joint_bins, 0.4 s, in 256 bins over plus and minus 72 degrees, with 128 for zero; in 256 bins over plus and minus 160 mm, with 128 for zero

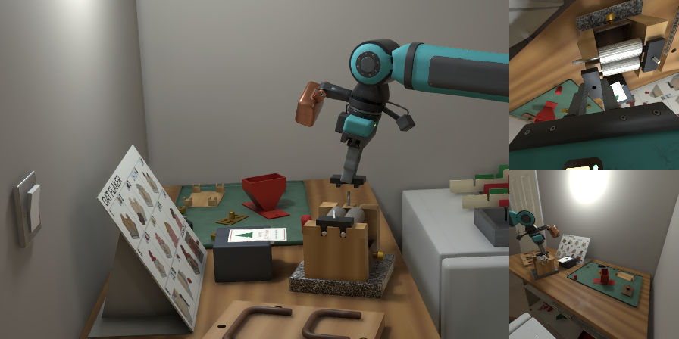R joints 28 -19 104 3 81 -12, 457 -198 194, 25 -8 -97, 28 96 -1, 25. Base. Camera 556 1390 616, 5 -97 -25, -100 -4 -5

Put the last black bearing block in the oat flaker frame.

128 128 128 128 128 128 35 128 128 128
